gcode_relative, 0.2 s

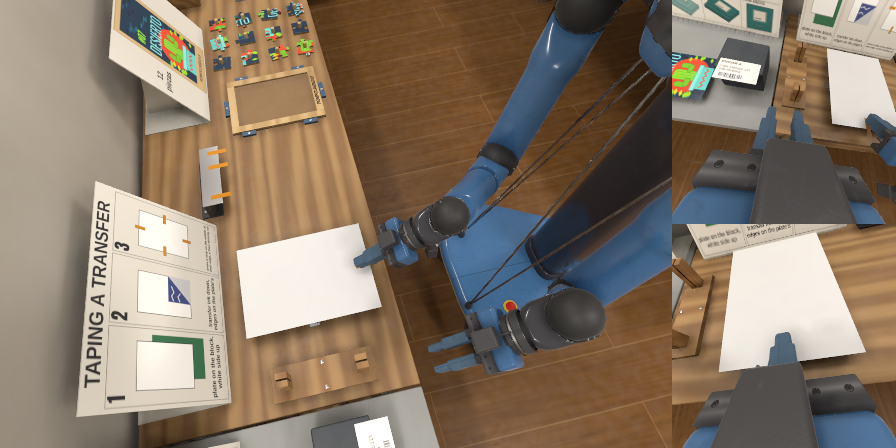R 608 83 51, 81 1 -59, 1 -100 0, 0. L 528 329 158, 81 0 -58, 0 -100 -1, 24. Base. Camera 688 407 883, -5 -46 -89, -98 21 -6

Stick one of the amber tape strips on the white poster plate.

T1 G91 G1 X-0.1 Y-0.2 Z-1.3 A0.0 B0.0 C0.0 S0.4
